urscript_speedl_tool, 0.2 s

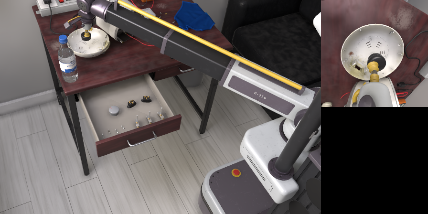R -266 965 1213, -14 98 14, -81 -19 56, 0. Camera 1155, 5 76 65, 100 -6 0

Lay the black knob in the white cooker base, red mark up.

speedl(in_tool([-0.002, -0.001, 0.125, 0.12, -0.04, -0.03]), a=5)
rq_move(255)
